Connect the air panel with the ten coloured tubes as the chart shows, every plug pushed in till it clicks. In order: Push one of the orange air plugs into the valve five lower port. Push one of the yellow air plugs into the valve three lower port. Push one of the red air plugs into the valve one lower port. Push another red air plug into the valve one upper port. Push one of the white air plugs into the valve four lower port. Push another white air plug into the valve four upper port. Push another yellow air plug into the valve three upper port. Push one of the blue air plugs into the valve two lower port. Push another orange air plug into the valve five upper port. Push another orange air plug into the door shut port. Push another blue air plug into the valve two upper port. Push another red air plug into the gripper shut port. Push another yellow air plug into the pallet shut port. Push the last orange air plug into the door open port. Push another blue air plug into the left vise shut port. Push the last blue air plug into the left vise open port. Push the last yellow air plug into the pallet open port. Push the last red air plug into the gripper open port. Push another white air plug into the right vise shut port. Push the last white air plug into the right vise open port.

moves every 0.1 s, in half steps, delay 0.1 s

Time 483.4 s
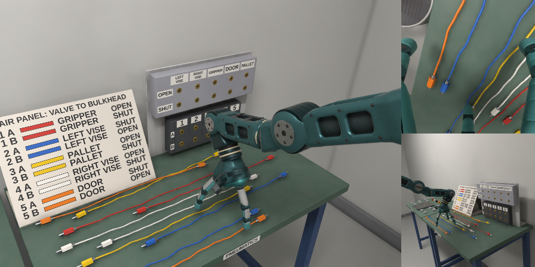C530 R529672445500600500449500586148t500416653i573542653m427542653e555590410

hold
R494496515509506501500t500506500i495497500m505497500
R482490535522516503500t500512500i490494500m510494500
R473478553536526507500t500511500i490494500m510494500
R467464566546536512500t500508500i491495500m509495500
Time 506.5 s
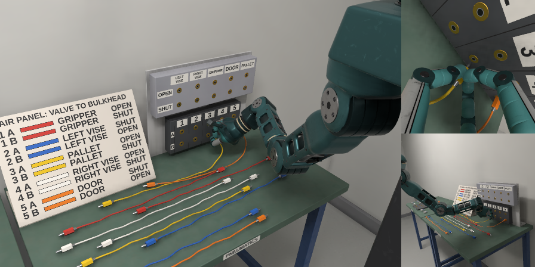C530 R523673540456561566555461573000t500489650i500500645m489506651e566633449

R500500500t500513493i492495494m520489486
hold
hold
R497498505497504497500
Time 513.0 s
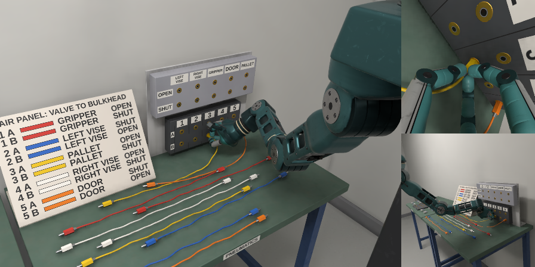C530 R522675541453558567554459573005t500488652i508505651m490506652e566632450

R508506491498500501500t500498500i501501500m498501500
R510504486t500498500i501501500m498501500
R517500480t500496500i501501499m497502500
R526488464t500491500i508505499m492505500
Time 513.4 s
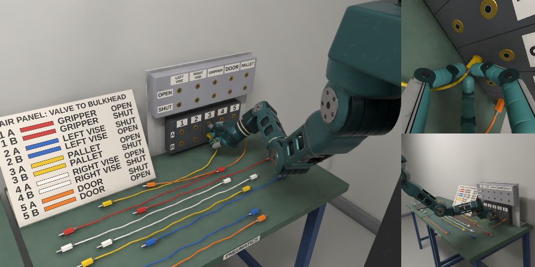C530 R523675539453558567554460574011t500486652i511507652m488507652e567633448

R534474451500504500500t500486500i514508500m488507500
R529466442500518500500t500484500i517510501m485509500
R516464440502534499500t500488500
R497468446502548499500i507504501
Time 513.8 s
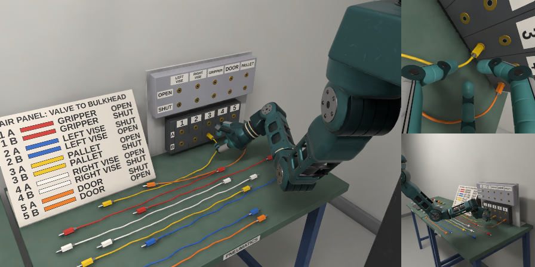C530 R529671530457558569558460571038t500472652i523513652m477514652e569641437

R484472457502560499500
R477474463500564500500
R478474465501566502500
R481478466503566501500
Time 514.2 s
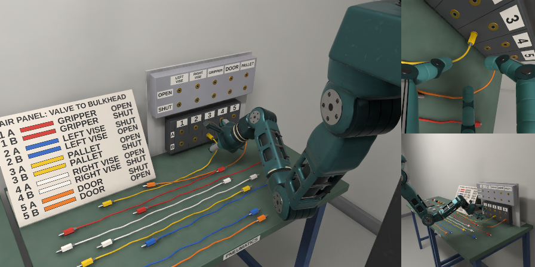C530 R528665520488558581581459542052t500465652i530517652m470517652e565648422

R480484464502566499500
R480490464502564499500
R481496466500566500500
R481500468500566500500
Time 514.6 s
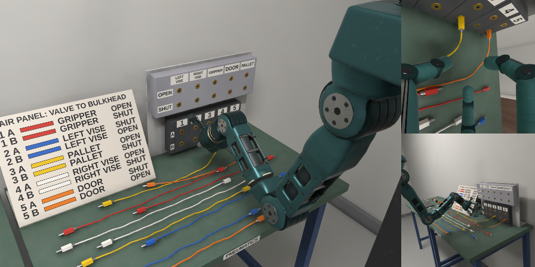C530 R525661513526557578591458500053t500465652i530517652m470517652e557649417

R481502468502566499500
R481506468502564499500
R484512471503560501500
R494536481501544502500
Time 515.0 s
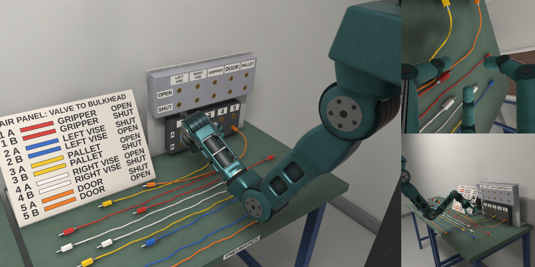C530 R522661506559556558581458458053t500465652i530517652m470517652e545644421

R501560491500526500500
R508570499500512500500
R508562504
R508538504
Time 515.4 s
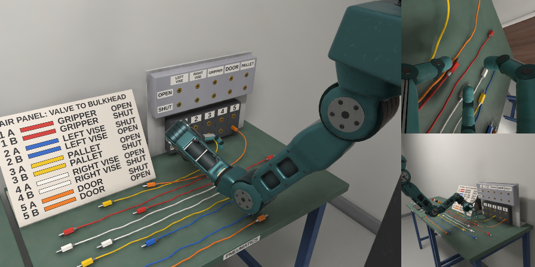C530 R521672503571556543569459441053t500465652i530517652m470517652e541642423

R503512501
hold
hold
R507506502500502500500t500502500i498499500m501499500
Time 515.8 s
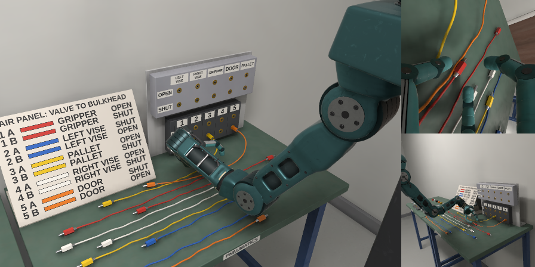C530 R522677503571556543569459441053t500465652i530517652m470517652e541642423

R515514506t500505500i496497500m503498500
R517518507500504500500
R515516506t500505500i496497500m503498500
R512514504t500504500i496497500m503498500
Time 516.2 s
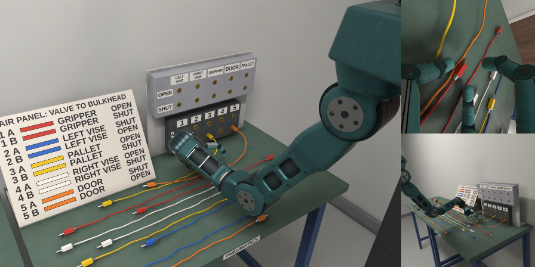C530 R525679504571556542568459439046t500469652i527515652m472516652e542642423

R509514503t500504500i496497500m503498501
R506514504t500504500i496497500m503498501
R505514503t500504500i496497500m504498500
R503512501t500504500i496497500m505497500
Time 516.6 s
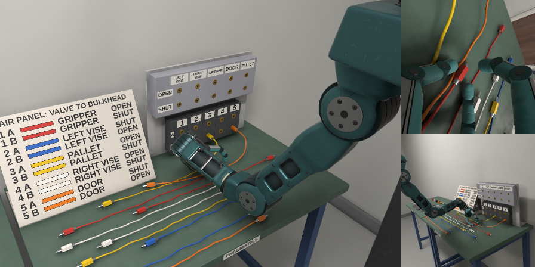C530 R527682505572556542568459439036t500475652i522513653m476514653e543643423

R503512501t500504500i496497500m504498500
R501514504t500504500i495497500m503498500
R501516504500502500500t500504500i495497500m503498500
R501518502t500504501i495497500m503498501
